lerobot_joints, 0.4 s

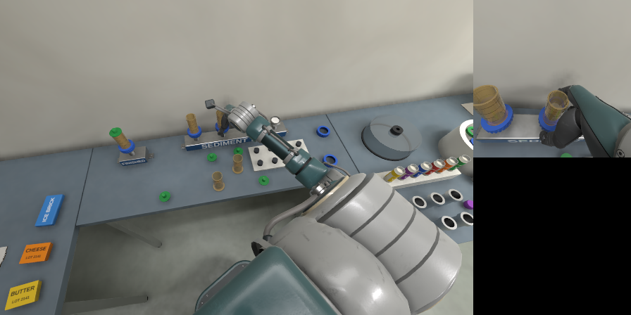R joints 5 36 -5 100 15 -62 69, 564 -334 97, 31 29 -91, 68 -74 0, 57, tips 15 10 124, 24 82 125, 6 83 126, -10 40 62, -21 39 56. Torso joints 762. Base. Head -38 58. Camera 106 -48 709, 42 -33 -85, -62 -78 0
{"j1.pos": 5.4, "j2.pos": 35.7, "j3.pos": -5.1, "j4.pos": 99.6, "j5.pos": 14.9, "j6.pos": -61.7, "j7.pos": 69.3, "grip.pos": 60, "thumb_x.pos": 14.9, "thumb_y.pos": 10.3, "thumb_z.pos": 124.2, "index_x.pos": 24.0, "index_y.pos": 82.3, "index_z.pos": 125.3, "middle_x.pos": 6.1, "middle_y.pos": 82.6, "middle_z.pos": 125.6, "ring_x.pos": -10.0, "ring_y.pos": 40.5, "ring_z.pos": 61.6, "little_x.pos": -21.5, "little_y.pos": 39.1, "little_z.pos": 55.9, "t1.pos": 761.9, "forward.pos": 0.0, "left.pos": 0.0, "turn_left.pos": 0.0, "pan.pos": -38.3, "tilt.pos": 57.5}

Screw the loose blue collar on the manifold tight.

{"j1.pos": 10.7, "j2.pos": 50.7, "j3.pos": -14.3, "j4.pos": 88.0, "j5.pos": 59.4, "j6.pos": -44.8, "j7.pos": 26.9, "grip.pos": 58, "thumb_x.pos": 14.9, "thumb_y.pos": 11.4, "thumb_z.pos": 124.4, "index_x.pos": 23.9, "index_y.pos": 82.5, "index_z.pos": 125.1, "middle_x.pos": 6.1, "middle_y.pos": 81.9, "middle_z.pos": 125.2, "ring_x.pos": -10.0, "ring_y.pos": 40.4, "ring_z.pos": 65.0, "little_x.pos": -20.7, "little_y.pos": 39.0, "little_z.pos": 59.1, "t1.pos": 762.4, "forward.pos": -0.1, "left.pos": 0.0, "turn_left.pos": 0.0, "pan.pos": -38.3, "tilt.pos": 57.5}
